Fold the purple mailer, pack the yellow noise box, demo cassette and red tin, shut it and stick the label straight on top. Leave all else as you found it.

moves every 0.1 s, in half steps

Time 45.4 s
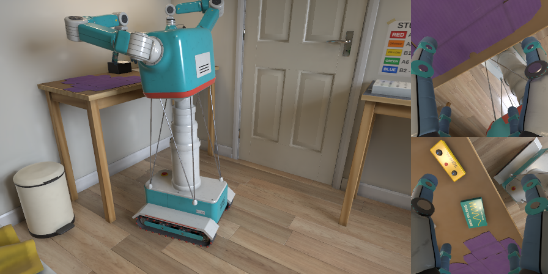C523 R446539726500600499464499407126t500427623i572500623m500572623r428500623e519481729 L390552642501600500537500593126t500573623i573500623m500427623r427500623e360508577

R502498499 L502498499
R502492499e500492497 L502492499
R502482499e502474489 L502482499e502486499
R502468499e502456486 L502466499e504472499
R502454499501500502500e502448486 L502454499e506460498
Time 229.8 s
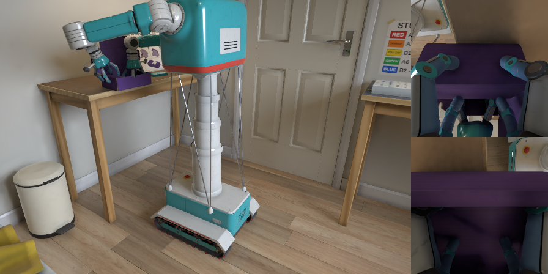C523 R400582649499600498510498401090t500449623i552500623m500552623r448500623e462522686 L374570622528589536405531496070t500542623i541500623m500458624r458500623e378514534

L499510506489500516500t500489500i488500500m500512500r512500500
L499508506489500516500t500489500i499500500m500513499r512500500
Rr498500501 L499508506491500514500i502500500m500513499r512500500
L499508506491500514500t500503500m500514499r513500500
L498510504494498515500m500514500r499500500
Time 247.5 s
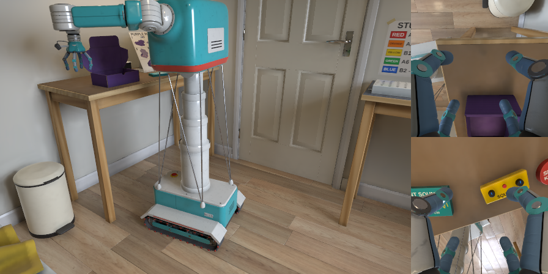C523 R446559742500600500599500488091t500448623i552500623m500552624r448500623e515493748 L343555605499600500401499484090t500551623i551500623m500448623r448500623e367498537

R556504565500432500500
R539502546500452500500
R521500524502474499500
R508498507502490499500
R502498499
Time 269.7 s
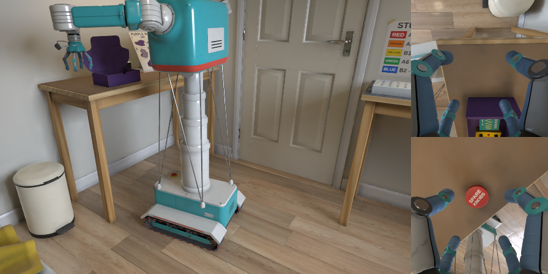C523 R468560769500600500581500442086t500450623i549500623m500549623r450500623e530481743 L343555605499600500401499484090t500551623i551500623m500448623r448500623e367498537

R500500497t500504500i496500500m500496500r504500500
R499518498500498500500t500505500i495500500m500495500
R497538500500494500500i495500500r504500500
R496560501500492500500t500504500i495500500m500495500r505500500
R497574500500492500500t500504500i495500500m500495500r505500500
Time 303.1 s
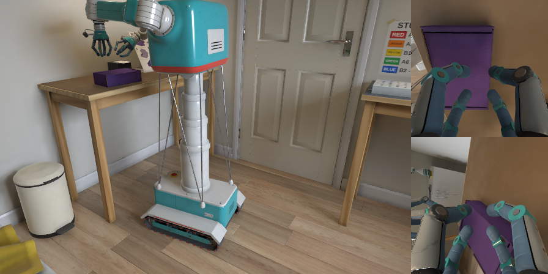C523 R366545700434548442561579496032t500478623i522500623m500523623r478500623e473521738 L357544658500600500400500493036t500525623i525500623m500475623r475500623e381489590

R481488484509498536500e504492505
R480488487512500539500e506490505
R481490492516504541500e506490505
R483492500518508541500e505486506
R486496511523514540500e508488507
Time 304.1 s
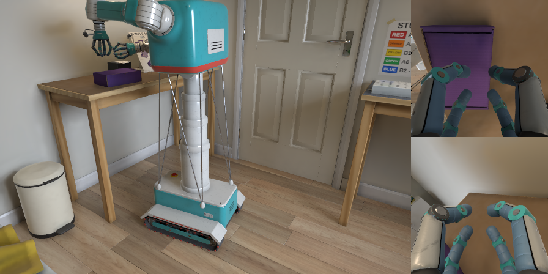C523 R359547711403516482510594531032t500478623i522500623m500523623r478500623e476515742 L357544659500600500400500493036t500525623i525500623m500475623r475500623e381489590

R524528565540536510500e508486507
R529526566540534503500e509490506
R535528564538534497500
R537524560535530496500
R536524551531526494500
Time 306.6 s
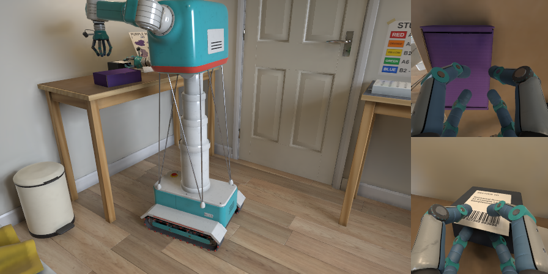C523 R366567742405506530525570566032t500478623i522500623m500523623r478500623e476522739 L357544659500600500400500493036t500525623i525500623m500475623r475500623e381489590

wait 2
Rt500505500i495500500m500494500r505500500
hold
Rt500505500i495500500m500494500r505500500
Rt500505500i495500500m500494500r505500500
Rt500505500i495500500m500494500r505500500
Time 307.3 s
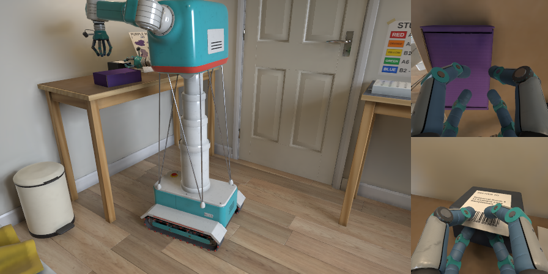C523 R366567742405506530526570566020t500484623i517500623m500517624r483500623e476522739 L357544659500600500400500493036t500525623i525500623m500475623r475500623e381489590

Rt500505500i495500500m500494500r505500500
Rt500505500i495500500m500494500r506500500
Rt500505500i495500500m500494500r506500500
Rt500505500i494500500m500493500r506500500
Rt500505500i494500500m500493500r506500500
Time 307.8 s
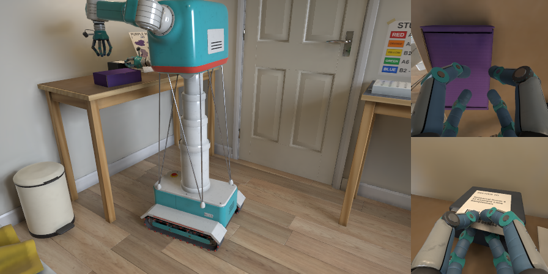C523 R366567742405506530526570566005t500491624i510500624m500509624r491500624e476522739 L357544659500600500400500493036t500525623i525500623m500475623r475500623e381489590

Rt500501500i494500500m500497499r506500500
Rt500502498i497500498m500495497r504500498
Rt500507495i490500493m500487492r511500493
Rt500513492i483500488m500480487r517500488
Rt500515491i480500486m500477484r521500485
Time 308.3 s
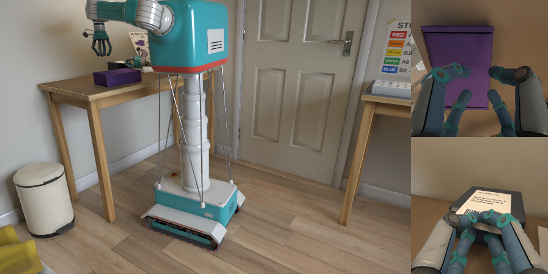C523 R366567742405506530526571566001t500493623i507500623m500507624r493500624e476522739 L357544659500600500400500493036t500525623i525500623m500475623r475500623e381489590

Rt500514492i481500487
Rm500477485r520500486
hold
hold
R502496499501500502500
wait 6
R502492499500500500500
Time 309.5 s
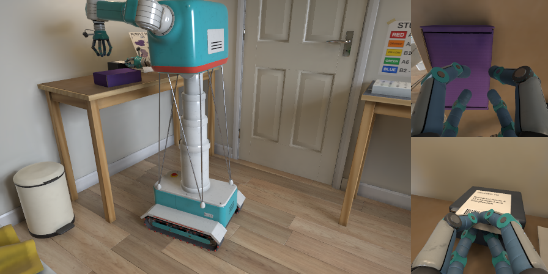C523 R366567742405506531526571566001t500493623i507500623m500507624r494500623e475522739 L357544659500600500400500493036t500525623i525500623m500475623r475500623e381489590

R503484498499500498500
R502470496495500496500
R504450495495500496500
R507432490496502498500e508448517
R513424478496502498500t500512493i482500489m500476484 L505494496
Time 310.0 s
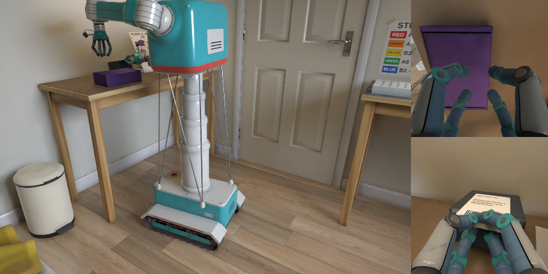C523 R367561741406514531531573561002t500493623i507500623m500509625r495500623e477516742 L356544659500600500400500493036t500525623i525500623m500475623r475500623e381489590

R519424456496502498500
R527432430497504500500t500514491i481500487
R533444408497506500500
R536450398499506498500
R535450396500504500500
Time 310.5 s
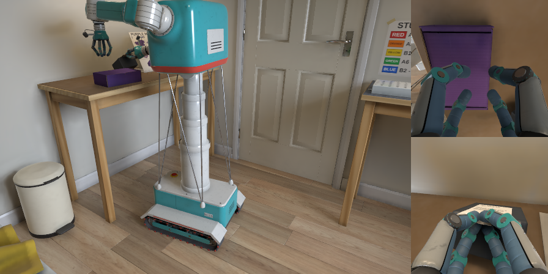C523 R376552721409523535540574555005t500492624i508500624m500510626r495500623e476507743 L356544659500600500400500493036t500525623i525500623m500475623r475500623e381489590

R535452396500504503500
R529458396500504503500
R521466394501504502500
R508474394
R498482391504500505500e425532447
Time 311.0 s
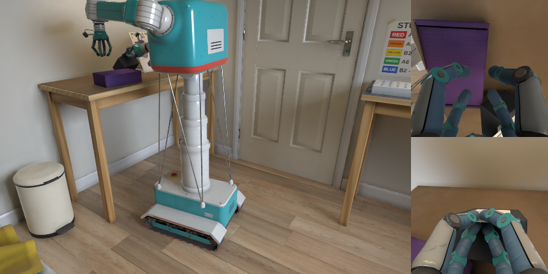C523 R382548695412528538545574551006t500491624i509500624m500510626r495500622e465511737 L356544659500600500400500493036t500525623i525500623m500475623r475500623e381489590

R496490388e423534438
R496492385501498504500e425532431
R496496388
R497498390502500503500
R498498401
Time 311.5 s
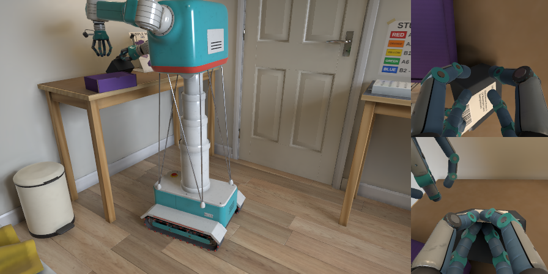C523 R381549667412530537546575548006t500491624i509500624m500510626r495500622e446520718 L356544659500600500400500493036t500525623i525500623m500475623r475500623e381489590

R500498420504498502500
R502496449
R504498475
R502506493
hold
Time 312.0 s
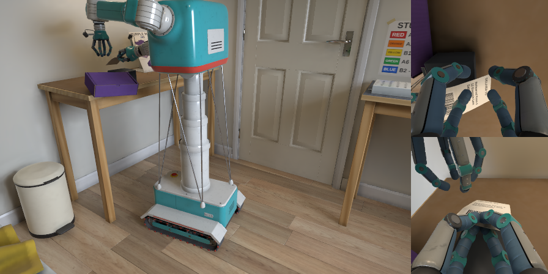C523 R380549658412529537545574550000t500493623i507500623m500506624r495500622e441522709 L357544659500600500400500493036t500525623i525500623m500475623r475500623e381489590

R500504500
hold
R503500500
hold
hold
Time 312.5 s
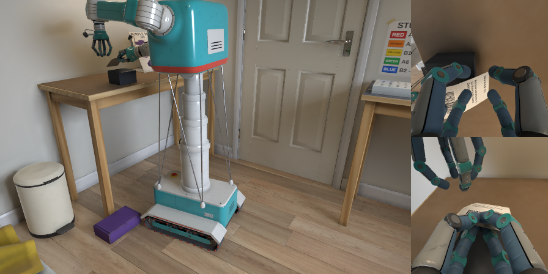C523 R380550658412529537545574550000t500493623i507500623m500506624r495500622e441523709 L357544659500600500400500493036t500525623i525500623m500475623r475500623e381489590

R503498500
hold
hold
hold
L496496478498498501500t500508500i509500500m500491500r491500500
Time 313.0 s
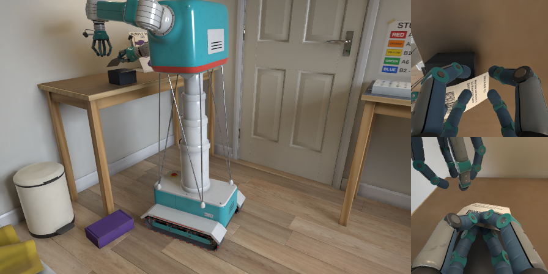C523 R381550658412529537545574550000t500493623i507500623m500506624r495500622e441523709 L357544658500600500400500493037t500525623i525500623m500475623r475500623e381489590

L490496453495498504500t500517500i517500500m500483500r483500500
L481498424492498506500t500524500i524500500m500476500r476500500
L479500406490496507500t500526500i527500500m500473500r473500500
L479500396490496507500t500526500i528500500m500472500r472500500
L482502393490496507500t500522500i526500499m500474499r474500500
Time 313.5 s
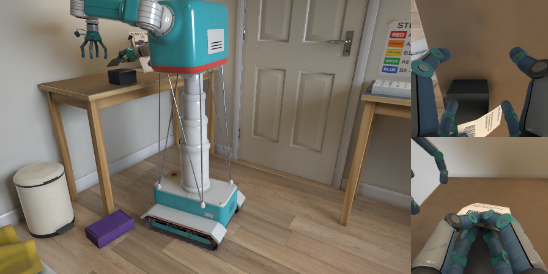C523 R381550658412529537545574550000t500493623i507500623m500506624r495500622e441523709 L351545635494600492401493491108t500561624i560500624m500440624r440500624e372486572

L498510394490496507500r483500499
L516516398489498508500t500508499
L527522397489498508500
L533524398489496506500
L534526399489496506500
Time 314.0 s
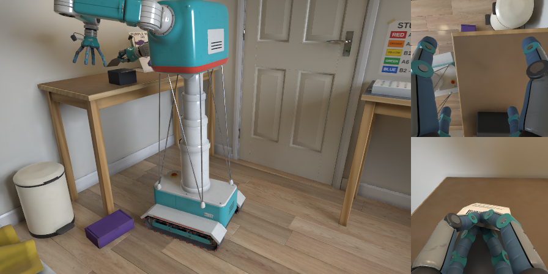C523 R381550658412529537545574550000t500493623i507500623m500506624r495500622e441523709 L356550607488598482402485488126t500573623i573500623m500427623r428500623e368484548

L534526399489496508500
L534526399489496508500
L534524399489496508500
L534526399490498507500
L532524403490498507500e515498436
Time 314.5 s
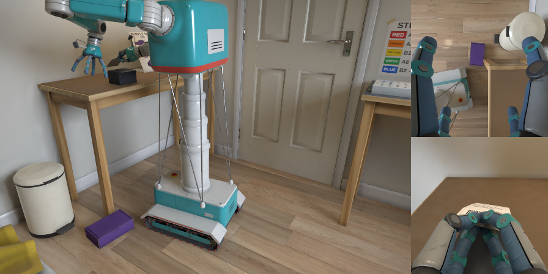C523 R381550658412529537545574550000t500493623i507500623m500506624r495500622e441523709 L365558580481594473404477487126t500573623i573500623m500427623r428500623e370484528

L527518422492498506500e514494452
L519512446494498505500
L510506470
hold
hold
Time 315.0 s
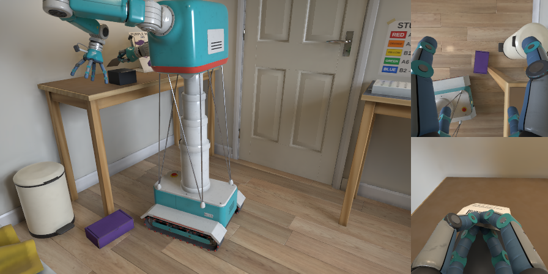C523 R381550658412529537545574550000t500493623i507500623m500506624r495500622e441523709 L369561570478593469404473487126t500573623i573500623m500427623r428500623e372484519

hold
hold
R502494499 L501488502507494500500
R503488500 L504480505514490499500
R504482499i482500488m500478485 L505470506523484498500
R503480498 L506462511529478496500
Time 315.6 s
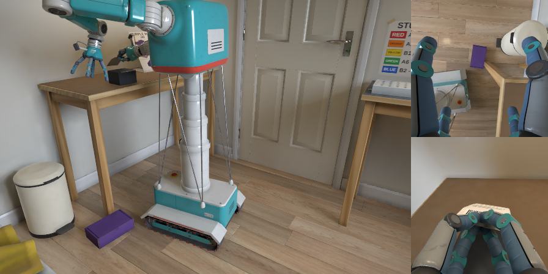C523 R381548658412529537545574550000t500493623i507500623m500506624r495500622e441522709 L369557571481596477405476478126t500573623i573500623m500427623r428500623e374482515

R503478498 L500462517532474493500
R503476498 L496468525533474490500
R502476499 L493474530533474490500
R502478499 L492476533532472489500
R503478498 L491478534530472487500
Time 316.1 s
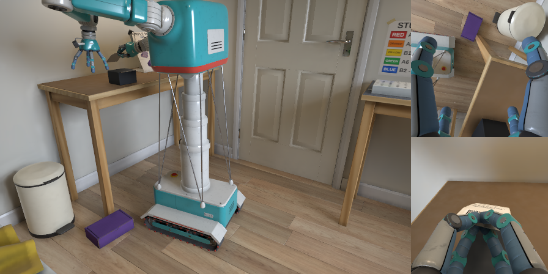C523 R381543658412529537545574550000t500493623i507500623m500506624r495500622e440519709 L368550579491600503413494450126t500573623i573500623m500427623r428500623e379480507

R503478498 L491480534529474486500
R504482499 L493484528523480488500
R503486500 L496488518517488492500
L499492508508494497500
hold
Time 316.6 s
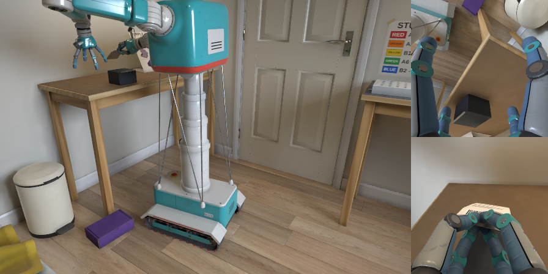C523 R381539658412529537545574550000t500493623i507500623m500506624r495500622e439517709 L366547585498598520423512437126t500573623i573500623m500427623r428500623e380481504

L502498499500500500500
L502498499
hold
B499500498
B498500493
B497500487
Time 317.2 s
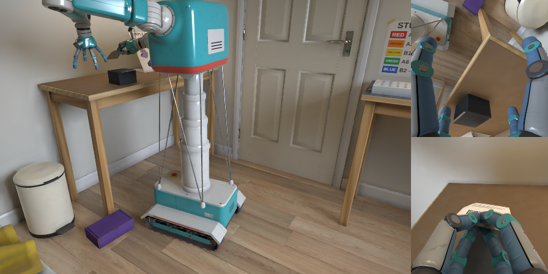C523 R382539658412529537545574550000t500493623i507500623m500506624r495500622e440517709 L366547586499598520423512438126t500573623i573500623m500427623r428500623e380481505

B496500481
R503496498 L503496500 B494499477
B493499472
R503496500 B492498467
B490497462
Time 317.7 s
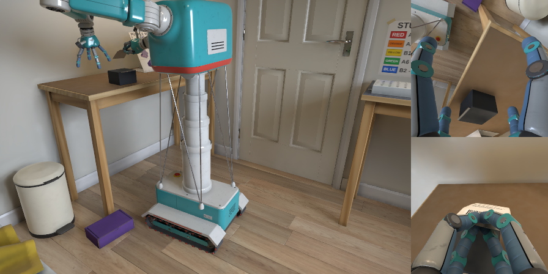C523 R389539664415529544549574546000t500493623i507500623m500506624r495500622e451517710 L368546593500598520418512444126t500573623i573500623m500427623r428500623e374481511

L501498502 B489496457
B488495450
B487494443
Rt499513492i482500489r520500487 B486493435
R501498502 B485492429
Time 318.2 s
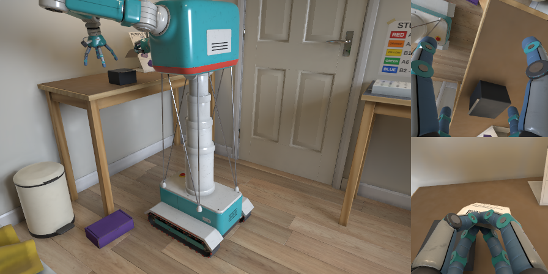C523 R404539672422529556555574538000t500493623i507500623m500506624r495500622e472517710 L373546606503598520411512457126t500573623i573500623m500427623r428500623e367481524

B483490424
L501498502 B482489417
R502498499 B482488408
B482487403
R501500502500502500500 B481486399
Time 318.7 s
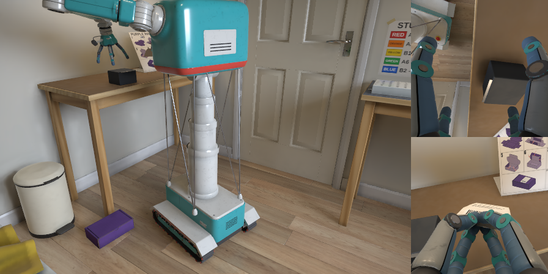C523 R428539682436529572562574526000t500493623i507500623m500506624r495500622e502517703 L383547624507598519403512477126t500573623i573500623m500427623r428500623e359481545

B481484397
B481482394
L501498502 B482480392
R501498502 B482479388
B481478387
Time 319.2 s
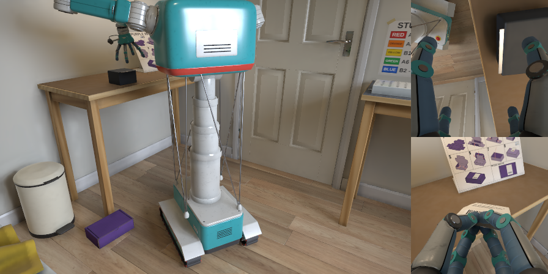C523 R460539687460529587567574506000t500493623i507500623m500506624r495500622e538518687 L401547644512598516401512505126t500573623i573500623m500427623r428500623e356481575

B481476386
B480474386
B480472385
L500498500 B479470384
B479468385
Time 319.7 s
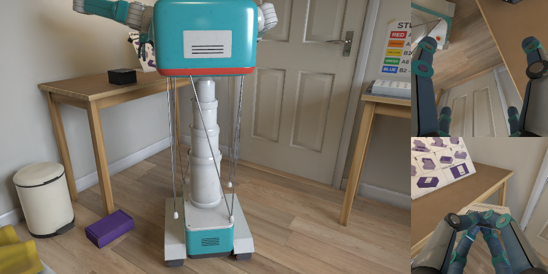C523 R496539684489529595566574485000t500493623i507500623m500506624r495500622e569517659 L425546662517598512407512536126t500573623i573500623m500427623r428500623e362481610

B479466384
B479464385
B478462384
B478459386
B478457387
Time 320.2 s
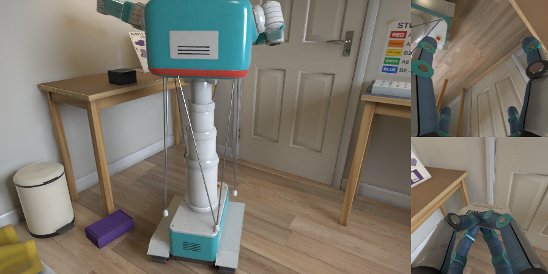C523 R529539670519529594558574466000t500493623i507500623m500506624r495500622e590517624 L455546671520598506423512563126t500573623i573500623m500427623r428500623e378481642

B478455389
B478453389
B478451392
B479448396
L500498500 B479446397
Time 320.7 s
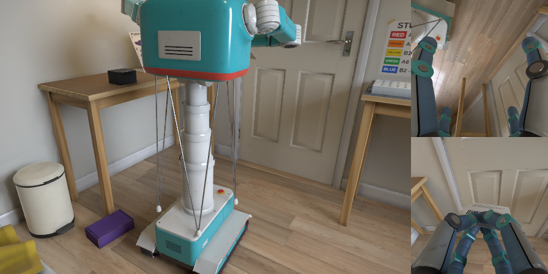C523 R554539650546529584545574450000t500493623i507500623m500506624r495500622e600517588 L483547673520598500445512583126t500573623i573500623m500427623r428500623e402481667

B479444399
R502498499 B479442403
B480440407
B482438411
B484436414
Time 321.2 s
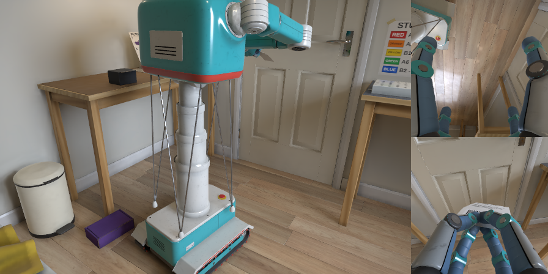C523 R570539628565529571532574441000t500493623i507500623m500506624r495500622e599517557 L507546667520598495467512594126t500573623i573500623m500427623r428500623e426481682

B486434418
B489432421
Rt499513492r520500486 B493431426
R501498502 B495430429
R501498502 B497429434
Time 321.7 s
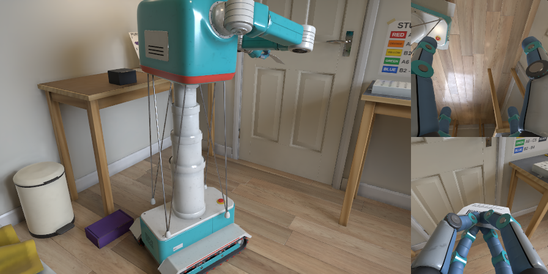C523 R577539609576529558521574436000t500493623i507500623m500506624r495500622e593517534 L522547659518598491484512598126t500573623i573500623m500427623r428500623e445481687

B498428439
B499427450
L500498500 B500425465
R497498502500498500500 B501424478
B501423484
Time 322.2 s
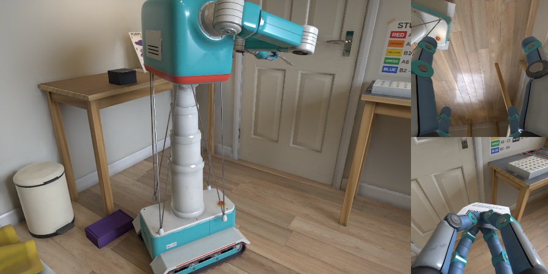C523 R584539597583529547512574434000t500493623i507500623m500506624r495500622e589517519 L536547653517598489497512599126t500573623i573500623m500427623r428500623e464481692

L496496498 B501423486
R499496498 B502422490
L497498500 B499422496
B493421519
R492496503 B482422521
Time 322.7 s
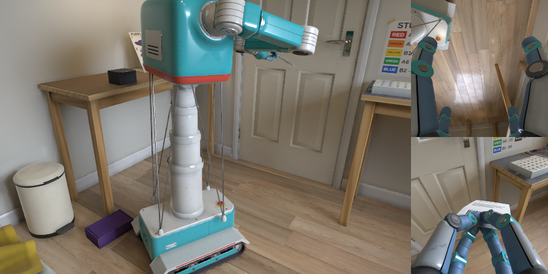C523 R581540599581529550514574434000t500493623i507500623m500506624r495500622e588517521 L531547653517598489494512599126t500573623i573500623m500427623r428500623e457481689

B472426509
R498496494 L498494494 B466428518
B459429528
R497496502 B452431536
L493496498 B446434541
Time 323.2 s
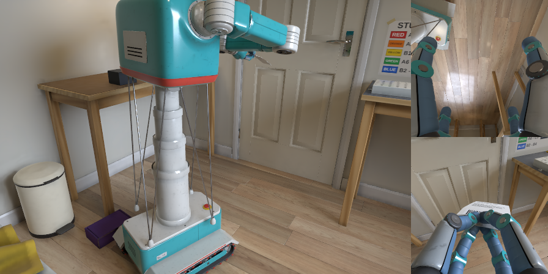C523 R553539601572529563525574437000t500493623i507500623m500506624r495500622e573517526 L494547647519598492478512597126t500573623i573500623m500427623r428500623e416481670

R498496497 B441437545
R498498501 B438440551
B436442556
L499496498 B434445559
B434450556
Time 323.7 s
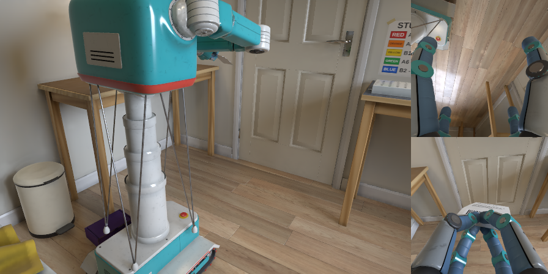C523 R507539595553529580541574447000t500493623i507500623m500506624r495500622e547517529 L438546623520598498453512587126t500573623i573500623m500427623r428500623e356481625

R501500502 B434453559
B437456557
R500498500 B440460553
B444462551
B447464548
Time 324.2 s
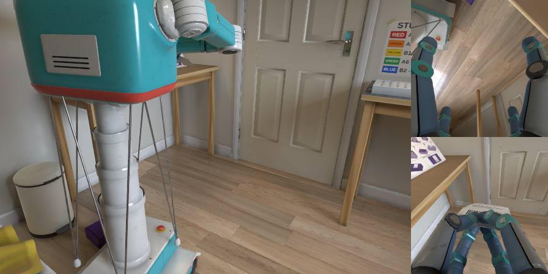C523 R464539579529529591554574460000t500493623i507500623m500506624r495500622e521517526 L390546587520598504431512571126t500573623i573500623m500427623r428500623e311481566

B451467540
L501498502 B455470532
B461472523
B467474514
R503498500t499513492i482501488r521501485 B475475505
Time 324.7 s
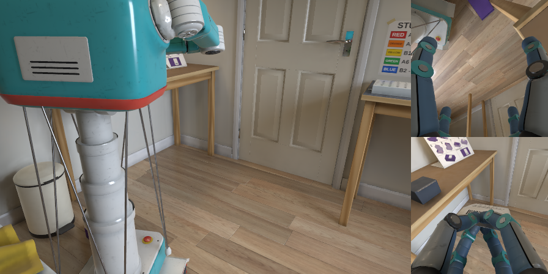C523 R440539564512529595560574470000t500493623i507500623m500506624r495500622e505517522 L366546559519598507419512558126t500573623i573500623m500427623r428500623e292481524

Rt499513492i482501488 L502498503 B484477495
Rt499513492i482501488
Rt499513492
Rt499513492 L502498499
Rt499513492
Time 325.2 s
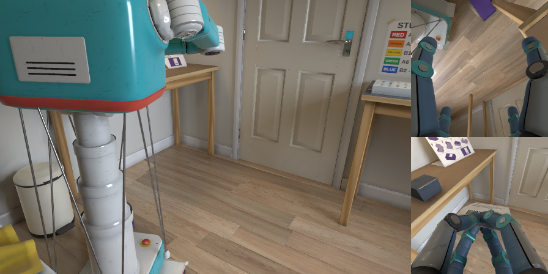C523 R440539561513529595560574469000t500493623i507500623m500506624r495500622e505517518 L367547557519598507420512558126t500573623i573500623m500427623r428500623e292481523

Rt499513492
Rt499513492
Rt499513492
Rt499513492
Rt499512492
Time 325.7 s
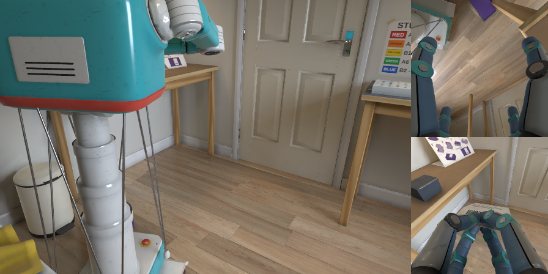C523 R440539561513529595560574470000t500493623i507500623m500506624r495500622e505517518 L367547557519598507420512558126t500573623i573500623m500427623r428500623e292481523

Rt499512492
Rt499513492 B501500502
Rt499513492 B503500511
Rt499513492 B505500524
Rt499512492 B509501542
